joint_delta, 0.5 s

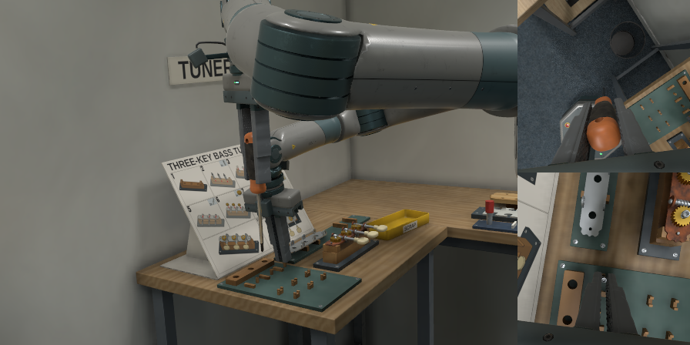R joints 77 2 -93 72 -104 95 -11, 622 30 38, -3 -21 -98, -99 14 0, 8. L joints 97 62 -79 118 101 -104 111, 503 350 300, -1 0 -100, 80 -59 0, 33. Torso joints 788. Base. Camera 67 1153 475, 47 -86 -19, -88 -46 -6

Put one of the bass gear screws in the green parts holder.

R494515509517497478500492 L500500500499500500499490 B500500500
